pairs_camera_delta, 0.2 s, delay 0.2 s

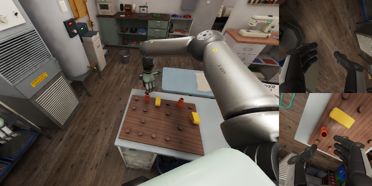R 53 -36 805, 1 69 73, 42 66 -62, 46, tips 0 -32 145, 23 30 146, 0 31 147, -23 31 146. L -682 212 584, 0 68 73, -71 -51 48, 46, tips 0 32 145, 23 -30 146, 0 -31 146, -23 -30 146. Base. Camera 1600, 0 -68 -73

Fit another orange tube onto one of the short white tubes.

R: position x=+9 y=+0 z=+14 rotation rx=+0.2 ry=+0.0 rz=+0.0 grip=+1 thumb thumb_x=+0 thumb_y=+0 thumb_z=+0 index index_x=+0 index_y=+0 index_z=+0 middle middle_x=+0 middle_y=+0 middle_z=+0 ring ring_x=+0 ring_y=+0 ring_z=+0 | L: position x=+0 y=+0 z=+0 rotation rx=-0.1 ry=+0.0 rz=+0.0 grip=-1 thumb thumb_x=+0 thumb_y=+0 thumb_z=+0 index index_x=+0 index_y=+0 index_z=+0 middle middle_x=+0 middle_y=+0 middle_z=+0 ring ring_x=+0 ring_y=+0 ring_z=+0 | base forward=+0 left=+0 turn_left=+0.0
